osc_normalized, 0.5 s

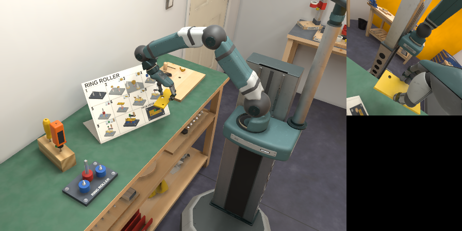R 96 -428 193, -12 1 -99, 2 100 1, 39, tips 15 20 124, 23 71 125, 4 76 125. Base. Camera 1271 248 1133, -69 -37 -62, -52 85 7

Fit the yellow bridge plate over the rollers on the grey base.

[0.000, 0.000, 0.000, 0.000, 0.000, 0.000, 0.50, 0.000, 0.000, 0.000, 0.000, 0.000, 0.000, 0.000, 0.000, 0.000, 0.745, 0.000, 0.003]
